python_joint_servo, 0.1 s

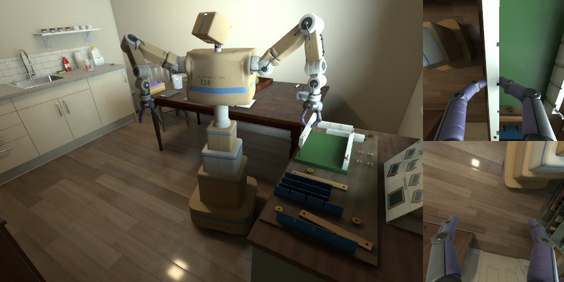R joints -38 136 19 130 -46 9 67, 296 -367 148, 0 0 -100, 0 100 0, 126, tips 0 -74 146, 0 74 147. L joints -10 138 -46 124 -19 17 14, 183 544 153, -1 -1 -100, 23 97 -1, 13, tips 0 14 145, 0 -15 146. Torso joints 520. Base. Camera 1384 407 713, -82 -29 -49, -30 95 -6
right.servo_j([-0.665, 2.375, 0.330, 2.261, -0.807, 0.164, 1.170])
right.gripper.move(0.126)
right.move_thumb(0.000, -0.074, 0.146)
right.move_index(0.000, 0.074, 0.147)
left.servo_j([-0.177, 2.417, -0.808, 2.162, -0.334, 0.291, 0.245])
left.gripper.move(0.013)
left.move_thumb(0.000, 0.014, 0.145)
left.move_index(0.000, -0.015, 0.146)
torso.move(0.520)
base.move(0.000, 0.000, 0.000)

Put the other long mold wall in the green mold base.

left.servo_j([-0.175, 2.419, -0.808, 2.166, -0.334, 0.290, 0.247])
left.gripper.move(0.000)
left.move_thumb(0.000, -0.013, 0.130)
left.move_index(0.000, 0.024, 0.121)
